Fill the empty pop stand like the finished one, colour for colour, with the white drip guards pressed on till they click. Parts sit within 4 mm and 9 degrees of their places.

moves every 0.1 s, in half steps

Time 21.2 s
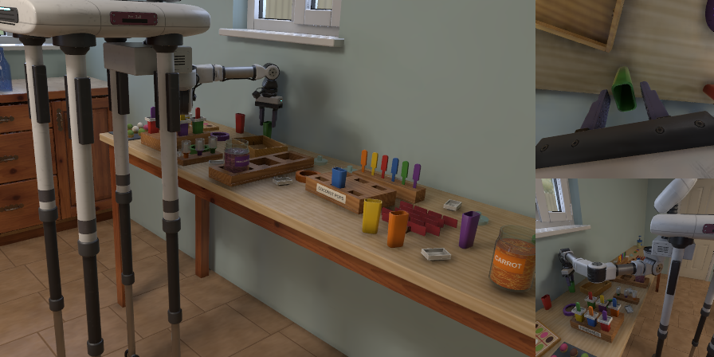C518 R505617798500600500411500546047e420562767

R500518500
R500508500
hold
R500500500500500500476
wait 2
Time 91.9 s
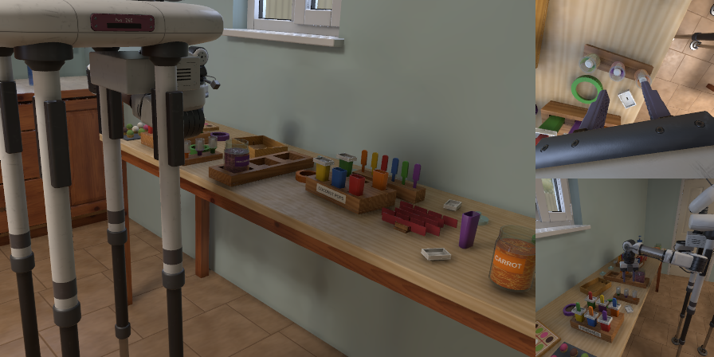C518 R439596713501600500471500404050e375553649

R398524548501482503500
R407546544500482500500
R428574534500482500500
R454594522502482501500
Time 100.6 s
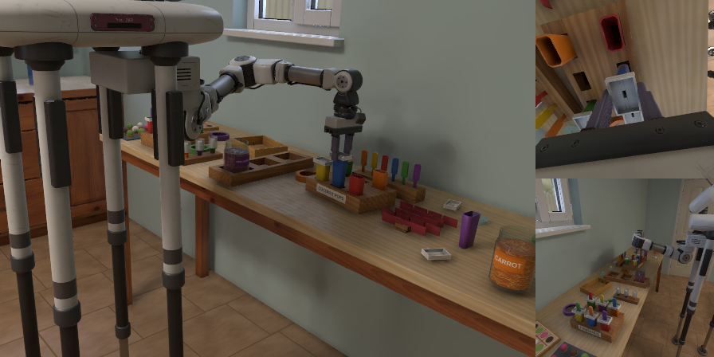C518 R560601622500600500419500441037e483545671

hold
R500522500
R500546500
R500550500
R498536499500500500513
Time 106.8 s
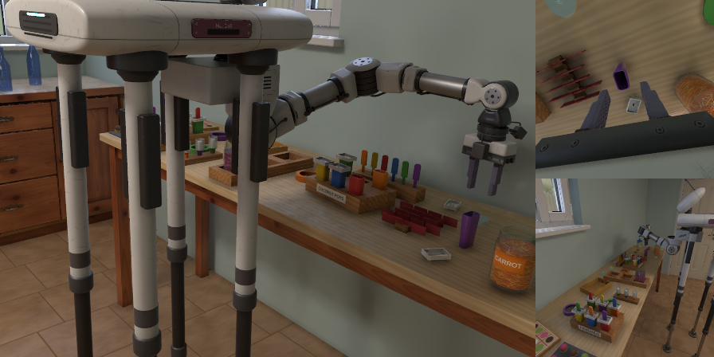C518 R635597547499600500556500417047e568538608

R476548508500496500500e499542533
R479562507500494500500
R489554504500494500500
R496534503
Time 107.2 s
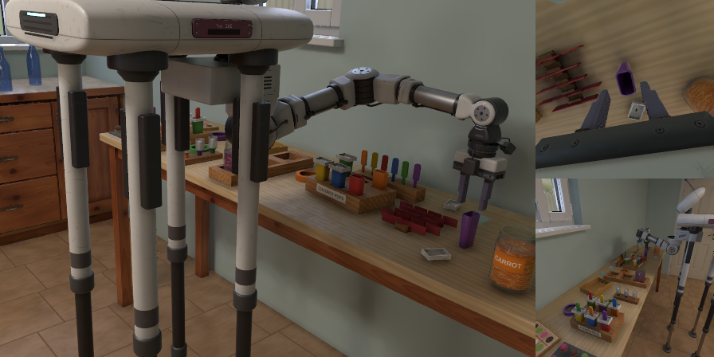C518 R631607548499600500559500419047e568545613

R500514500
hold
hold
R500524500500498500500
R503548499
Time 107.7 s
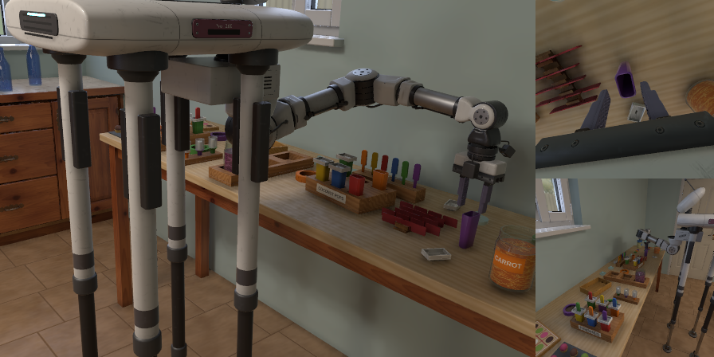C518 R631610548499600500560500420047e569546613

R503556499500498500500
R500542500
R497524501
hold
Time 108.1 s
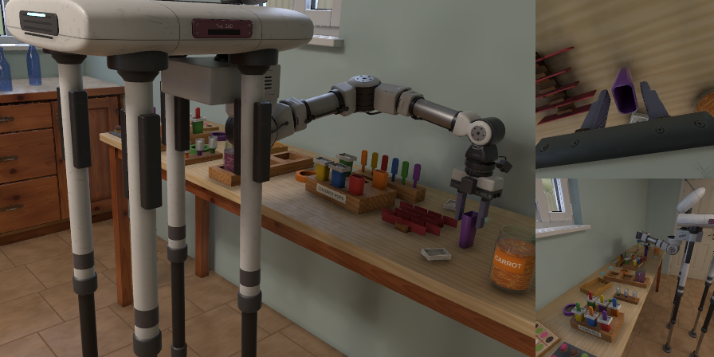C518 R631619548499600500561501421047e570550614

hold
R500500500500500500476
hold
hold
hold
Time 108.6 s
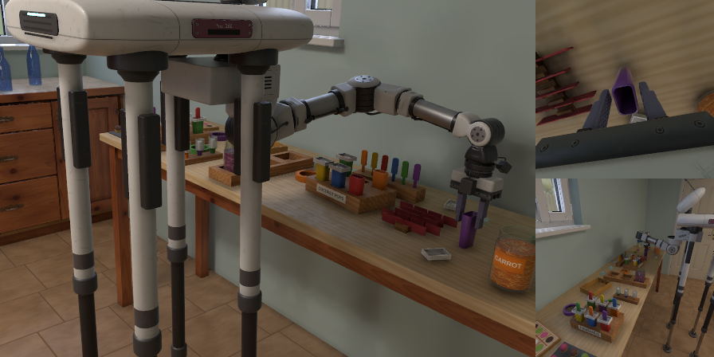C518 R631619548499600500561500421044e570550614

hold
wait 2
R502500501500500500494
hold
hold
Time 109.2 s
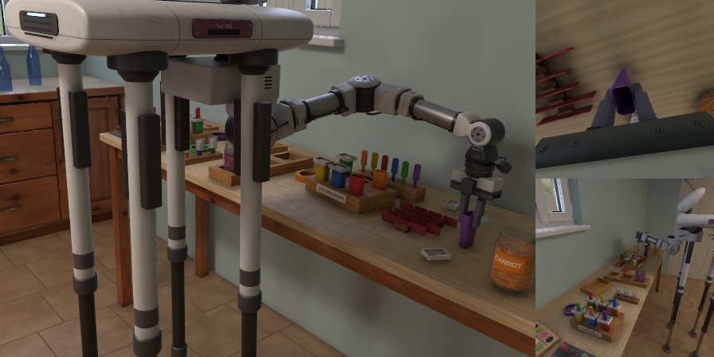C518 R631619548499600500561500421027e570550614

hold
R501468498
R501434498500504500500
R501404498500516500500
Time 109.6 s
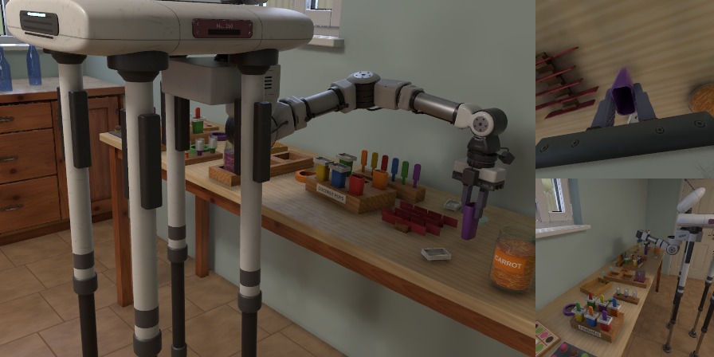C518 R632611548499600500559500419027e569548613

R499394502500530500500
R496392507500538500500
R490396515500540500500
R482412531499540502500
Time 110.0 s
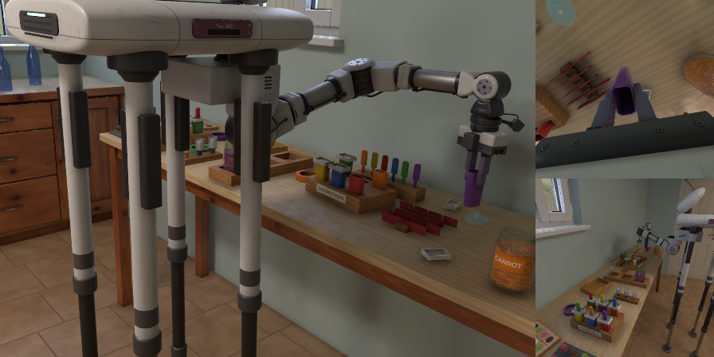C518 R631592549500600500539500408027e566539613

R473430547499540502500
R461452566499540502500
R453470577500540500500
R446486592500540500500
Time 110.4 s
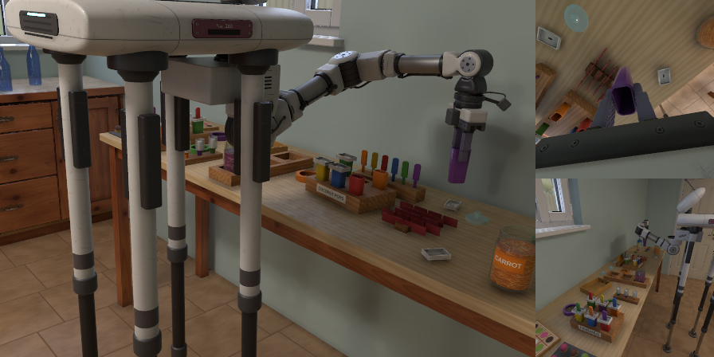C518 R622580563500600500509500400027e558535623

R441496598501540503500
R439500602501540503500e428520578
R439500602499540502500
R441500602499538502500
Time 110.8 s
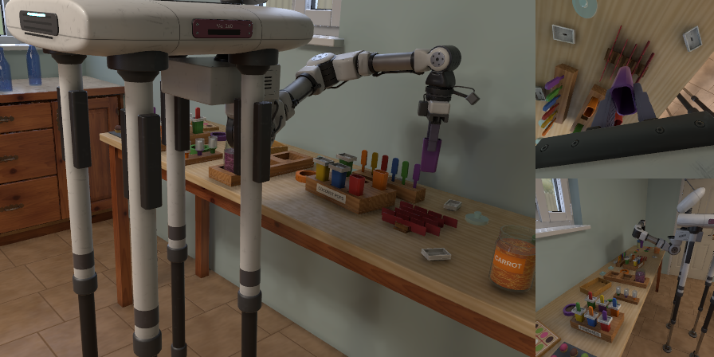C518 R612580581500600500484500401027e543538639

R438500603499538502500
R439500602501540503500
R439500602501540503500e410512547
R439500602499540502500e404500538
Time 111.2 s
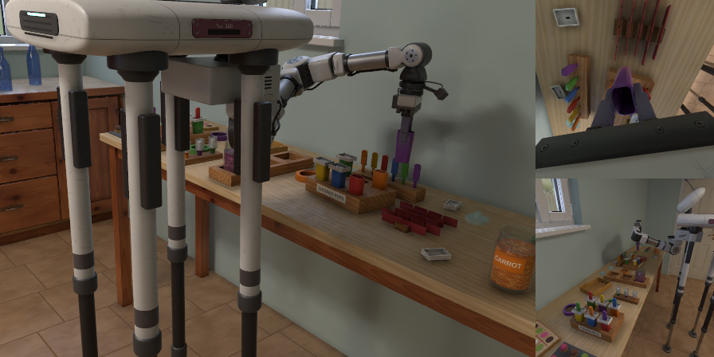C518 R598580605499600500455500411027e526542650

R439500602499538502500e401502534
R442500601500538500500e402492523
R444502597500540500500e411500519
R448504588500542500500e420504514
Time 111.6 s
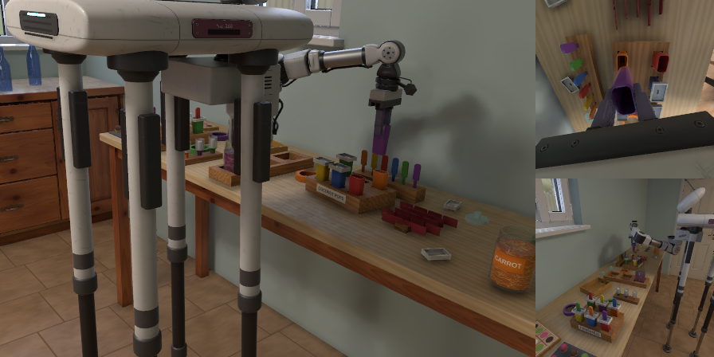C518 R588580623500600500435500424027e506542655

R455508574499540502500e432500507
R464520560499532502500e445500504
R473528547500522500500
R484522528
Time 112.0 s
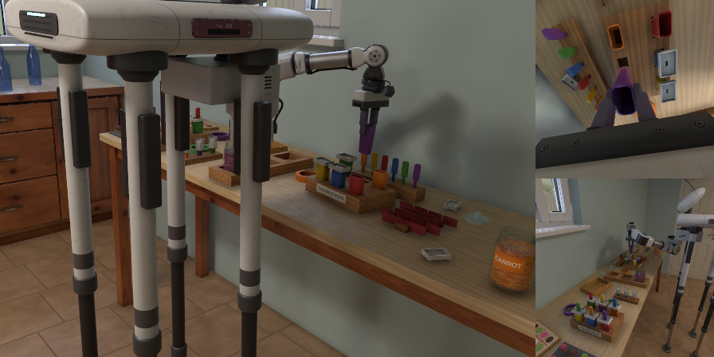C518 R580583636499600500420499441027e494544657

R495510511
hold
R501500498
hold
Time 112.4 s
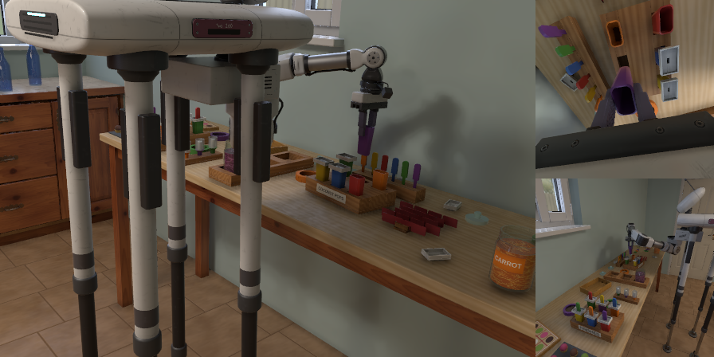C518 R580585637500600500419500441027e493545657

R502518501
R504550500500502500500
R506574501
R504576502
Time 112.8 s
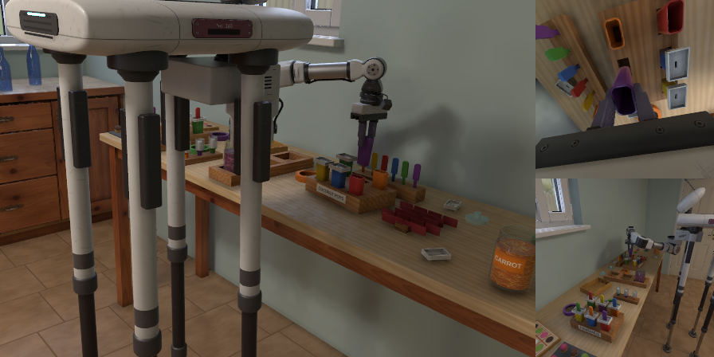C518 R580593637499600500418499442027e493548658

R500556500
R498528499
hold
hold
R499506497501500498500
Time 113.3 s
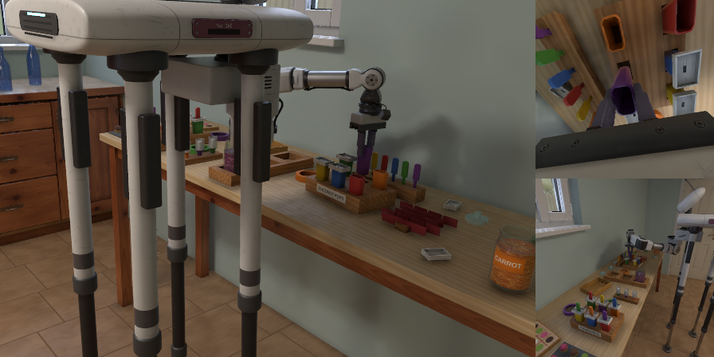C518 R580601637500600500418500442027e493552659

R499516497500498496500
R496534498
R497548501
R500554500
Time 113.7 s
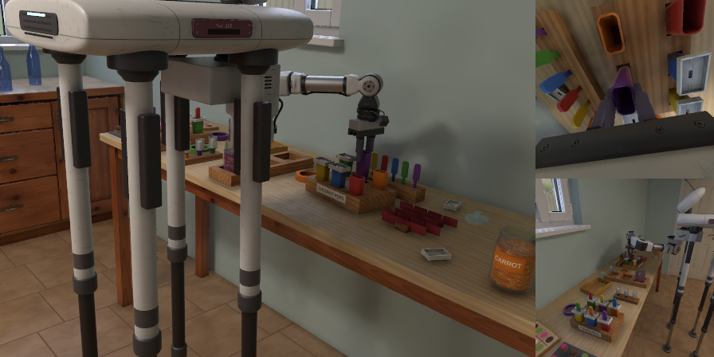C518 R580606637502600500419501441027e491555660

R500550500
R500540500
R498528499500500500516
R498516499
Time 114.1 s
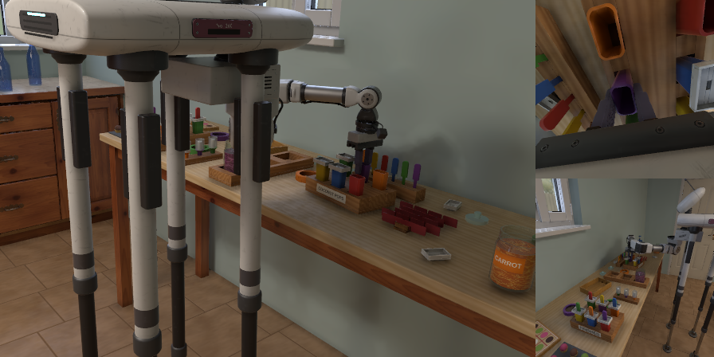C518 R580615637501600500419501441027e491559660

hold
R500500500
hold
hold
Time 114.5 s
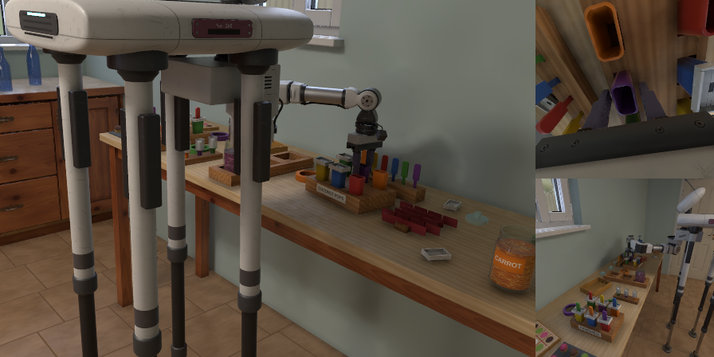C518 R580616637501600500419501441043e491560660

hold
hold
R500468500500500500507
R504438500500504500500
R523420494499516502500
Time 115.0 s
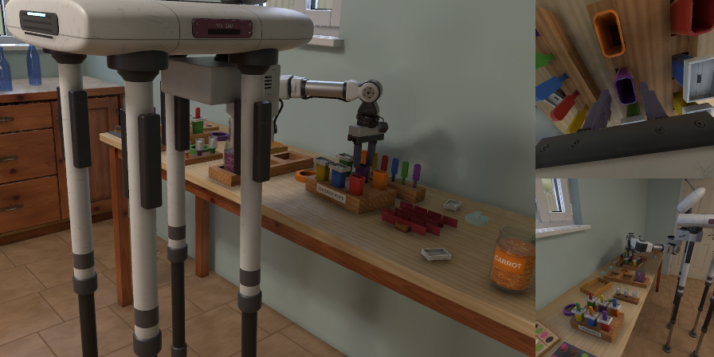C518 R581608637502600500418501443050e492557660

R544428484498530504500
R565448476498538504500
R577470475499540502500
R592488471500540500500
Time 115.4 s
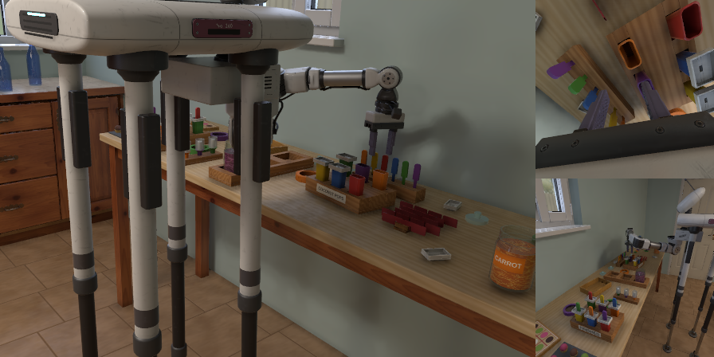C518 R592599633499600499407499463050e505552658

R603496466501540498500
R611500463501542498500
R614500462501542498500
R613500464501540498500
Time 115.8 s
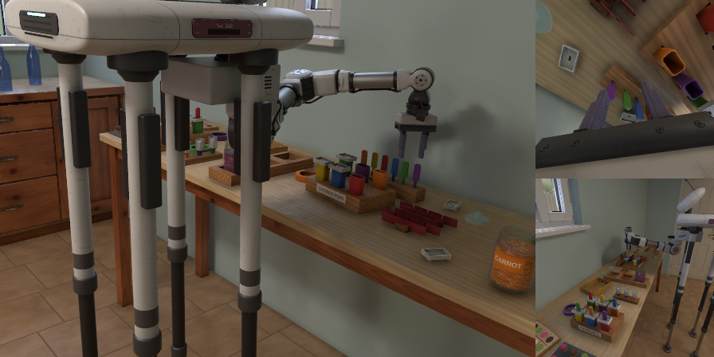C518 R616598624499600499400499494050e527552652

R614502462501540498500
R609508464501540498500
R603516468501540498500
R587530473501540498500
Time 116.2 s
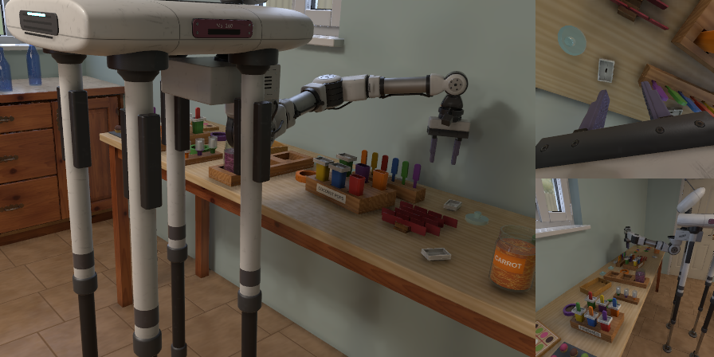C518 R637600617499600499402499522050e548554640

R571546477503542499500
R553566483501542498500
R537580492501540498500
R520580496500532500500
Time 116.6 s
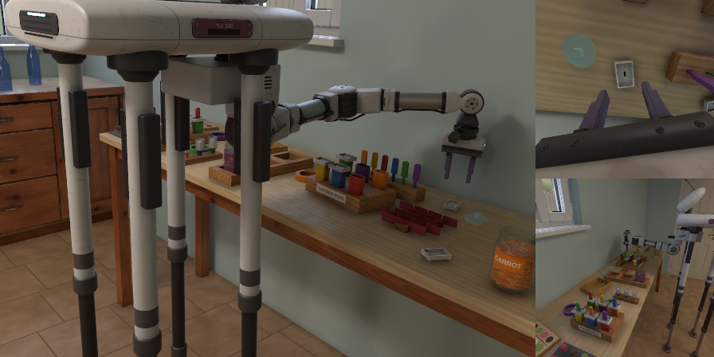C518 R647614614499600500413499549050e558560633

R507568499500526500500
R501542498
R500516500501506498500
hold
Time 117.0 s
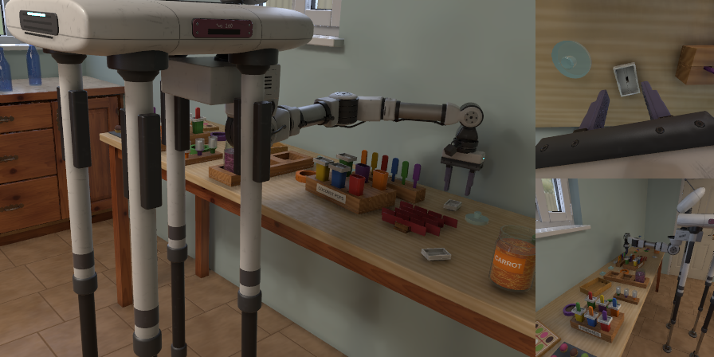C518 R647621614499600500417499556050e559565632

hold
hold
R497518505
R495536506500502500500
R493550505
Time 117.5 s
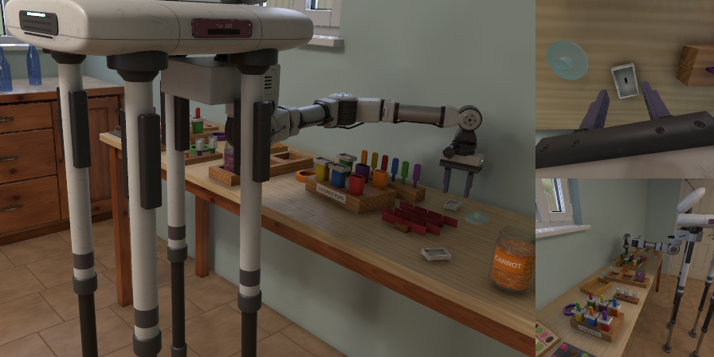C518 R647624614499600500418499557050e558566633

R496548503
R500542500
R501532498
R501518498
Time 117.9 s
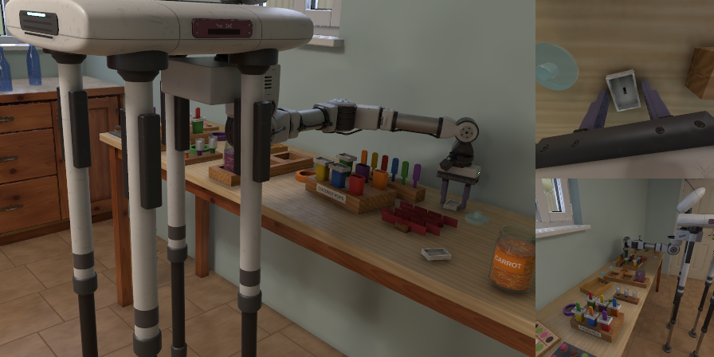C518 R646633615499600500418499557050e558570633

hold
hold
R500500500500500500478
hold
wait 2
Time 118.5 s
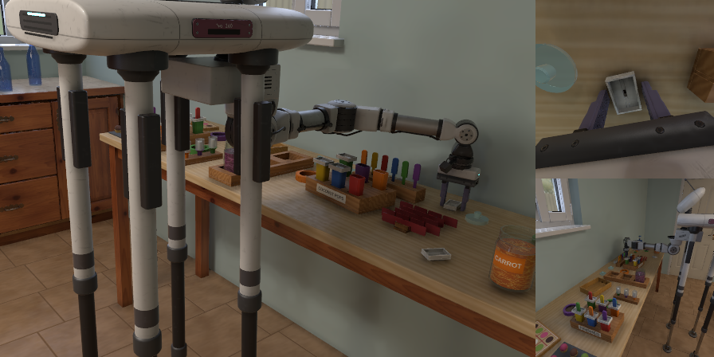C518 R646634615499600500418499557045e558571633

hold
hold
hold
hold
R500468500500496500500
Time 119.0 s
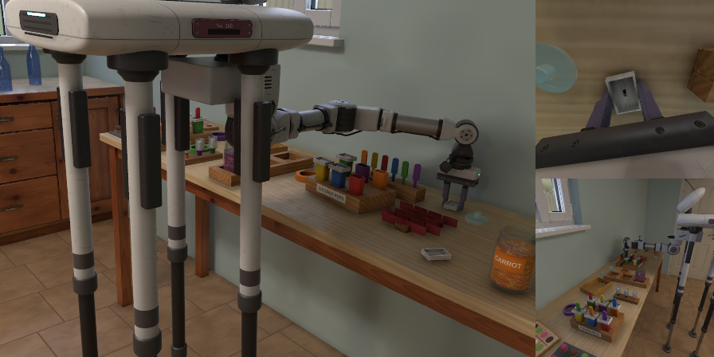C518 R646634615499600500418499557037e558571633

R500434500500490500500
R500402500500478500500
R500394500500466500500
R497392501500460500500
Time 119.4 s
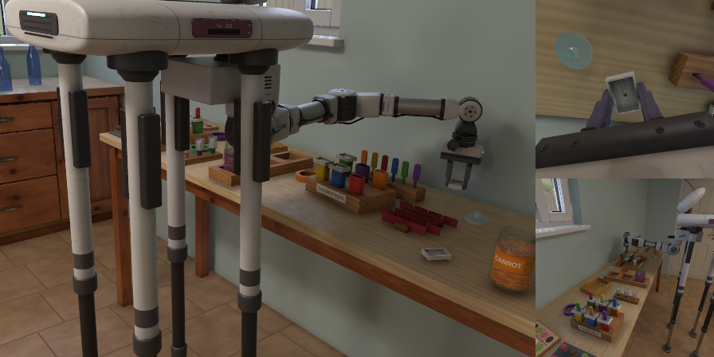C518 R646614615500600500409500542037e558562633

R493396501500460500500
R479408503500460500500
R464422505500460500500
R447442508500460500500
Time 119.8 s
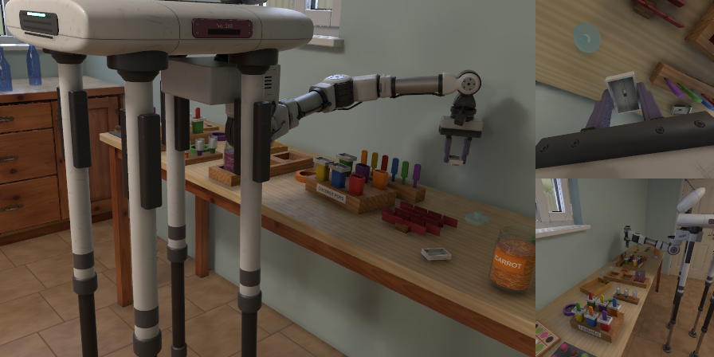C518 R641597615500600500401500515037e555553634

R434456508500460500500e447478541
R415472510499460502500e432490552
R401486512499460502500
R391496513499460502500
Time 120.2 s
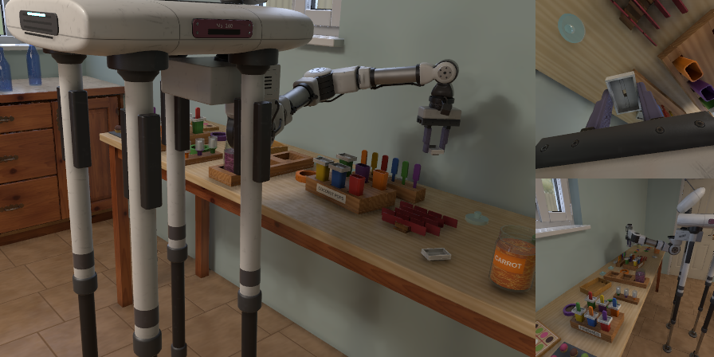C518 R624591618500600500401500487037e541549644

R389500513499460502500
R392504512499460502500
R399506511499460502500
R408512511499462502500
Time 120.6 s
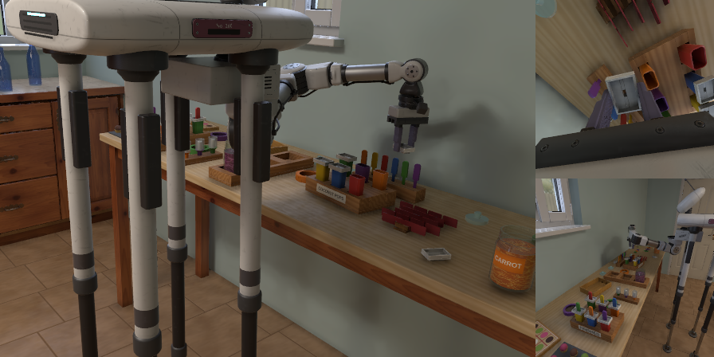C518 R603592620500600500408500460037e522548653

R420518508499464502500
R439532506500468500500
R458540504500476500500
R479530503500486500500
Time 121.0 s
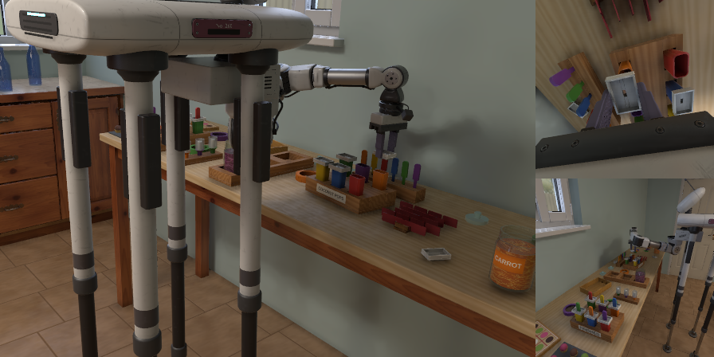C518 R592598621500600500418500443037e509549657

R493512501
hold
hold
R500522500
R498544499
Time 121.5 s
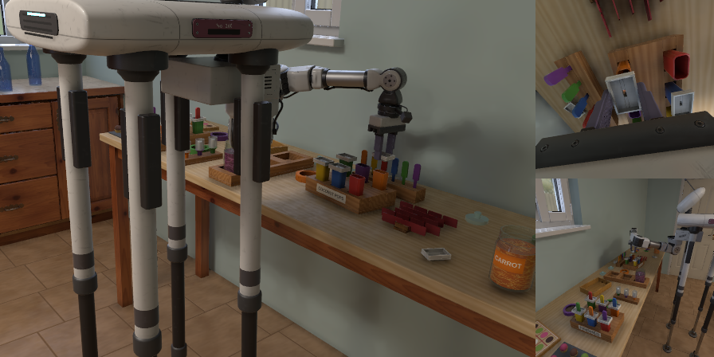C518 R591599621500600500419500442037e508550657

R498550499
R500540500
R500530500
R498528499
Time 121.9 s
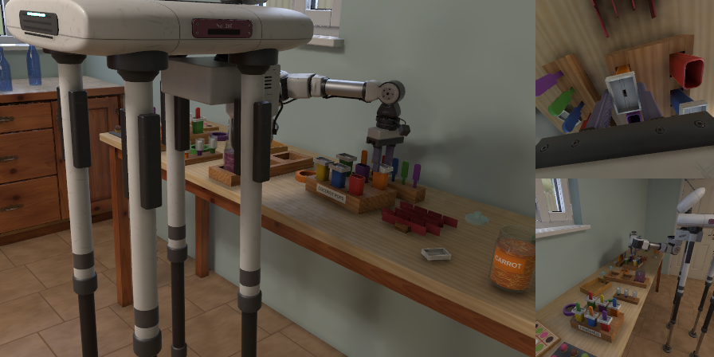C518 R591608621499600500419500442037e508554658

R500526500
R500528500
R500530500
R500522500
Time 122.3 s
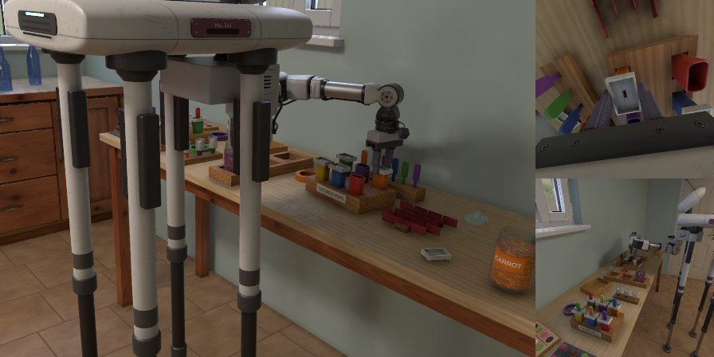C518 R591610621500600501419501442038e508555658

R500498500
R500472500
R500450500
R500444500
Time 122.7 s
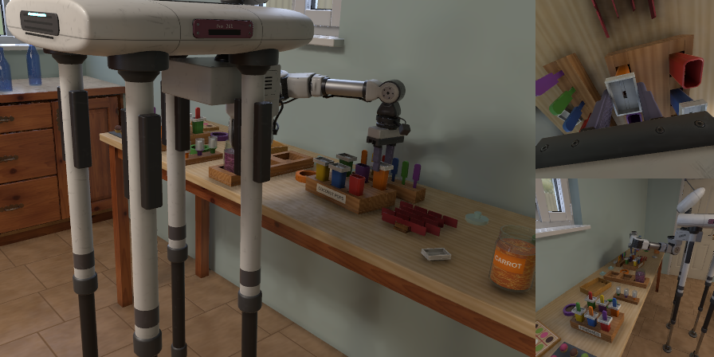C518 R591607621500600500419500442037e508553658

R500464500
hold
hold
hold
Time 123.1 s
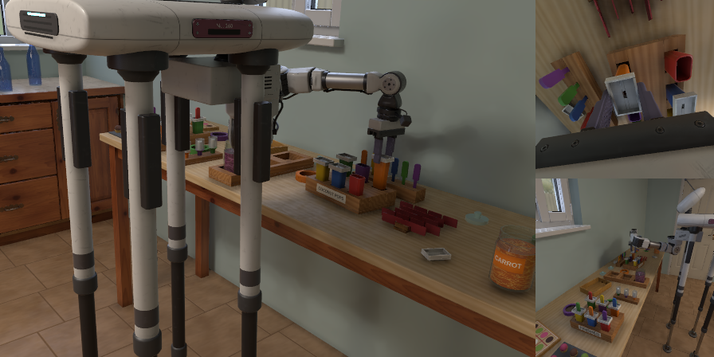C518 R591601621500600500419500442037e508551658

R500524500
R500546500
R498550499
R498536499500500500513
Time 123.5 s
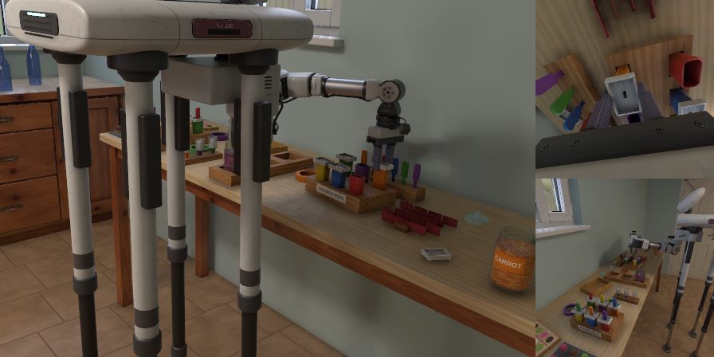C518 R591608621499600500419500442037e508554658

R500518500
hold
hold
hold
hold
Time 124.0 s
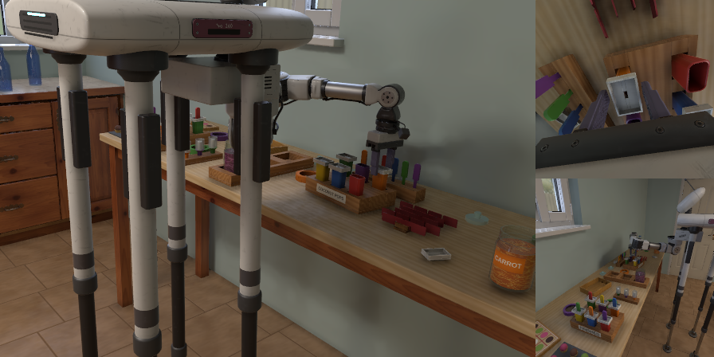C518 R591610621500600500419500442050e508555658

R499472502500498500500
R503444508500494500500
R517432533500488500500
R532444562500482500500
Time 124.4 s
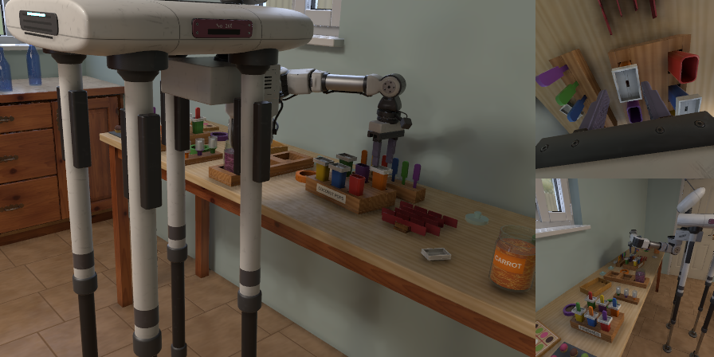C518 R592602624500600500421500438050e508551657

R543464585500478500500
R545482595500476500500
R546494598500478500500
R547500599503480499500
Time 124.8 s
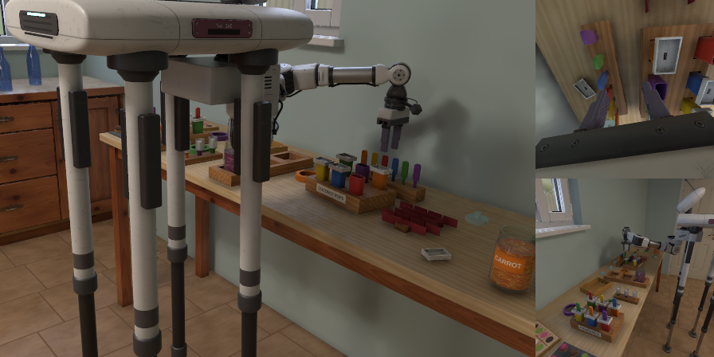C518 R600597639499600499431499428050e512549656

R549506600503480499500
R548514597503480499500
R543534590501478498500
R537556578501476498500
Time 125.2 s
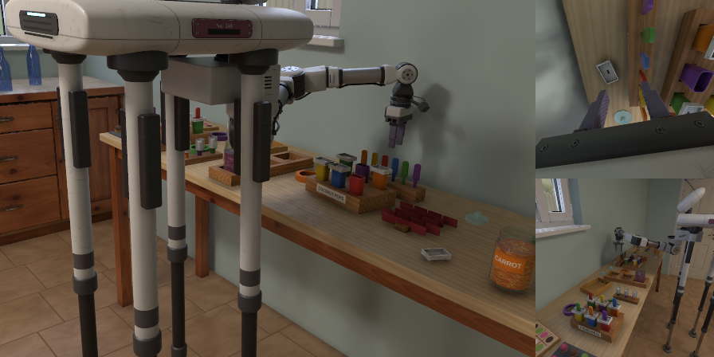C518 R610599661499600499443499418050e521551655

R527580558503476499500
R519592534503478499500
R508586515503482499500
R502568505500486500500
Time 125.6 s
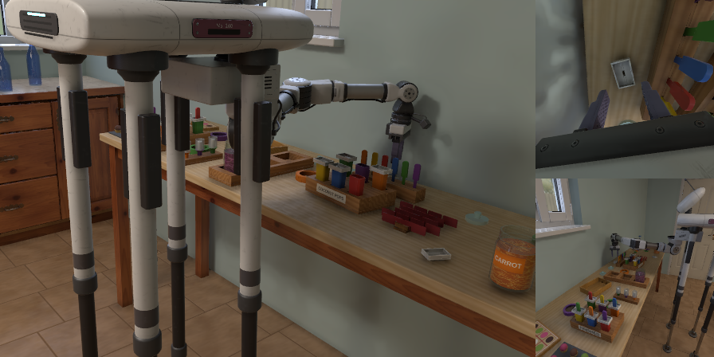C518 R614616669499600500456499410050e525559654

R500538500
hold
hold
R498500499
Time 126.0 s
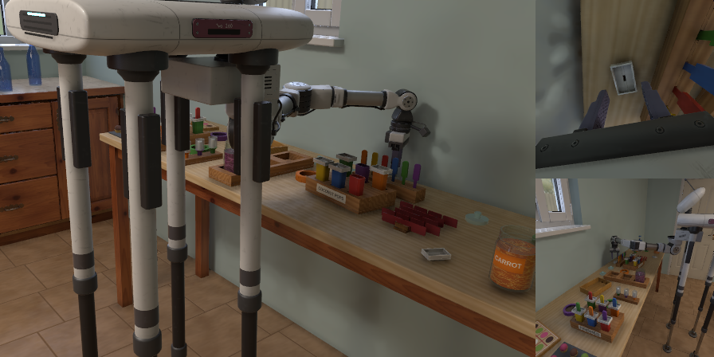C518 R614621669499600500459499409050e525562655

hold
R500510500500502500500
R503528499500506500500
R503544499500506500500
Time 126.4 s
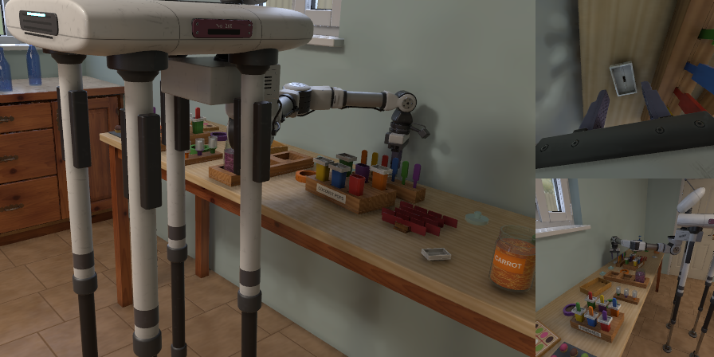C518 R614623669499600500458499409050e525563655

R503550499
R502544501
R500538500
R500524500
